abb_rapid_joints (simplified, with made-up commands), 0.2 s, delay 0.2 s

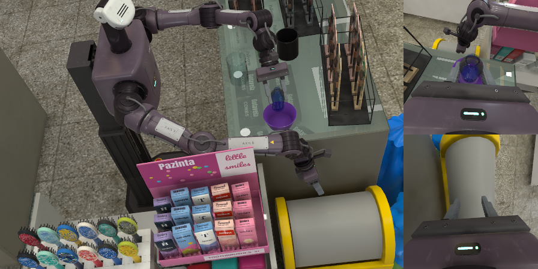R joints 75 34 -71 38 -64 -28 -103, 712 -404 894, 34 -21 -92, 8 -97 25, 51. L joints 85 3 -57 59 -70 2 -118, 596 -182 1150, 12 -76 -64, -99 -17 1, 44. Torso joints 741. Camera 547 -1291 2503, -13 58 -80, 99 -1 -17
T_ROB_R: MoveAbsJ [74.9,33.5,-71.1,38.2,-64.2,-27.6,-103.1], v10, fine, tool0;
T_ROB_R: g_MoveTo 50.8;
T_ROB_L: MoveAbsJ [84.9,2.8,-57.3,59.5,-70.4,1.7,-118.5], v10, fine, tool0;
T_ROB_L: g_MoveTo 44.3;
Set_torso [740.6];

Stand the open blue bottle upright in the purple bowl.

T_ROB_R: MoveAbsJ [74.8,33.8,-71.1,38.5,-64.1,-27.6,-103.1], v10, fine, tool0;
T_ROB_R: g_MoveTo 70.2;
T_ROB_L: MoveAbsJ [84.8,2.9,-57.2,59.6,-70.4,1.8,-118.4], v10, fine, tool0;
T_ROB_L: g_MoveTo 34.4;
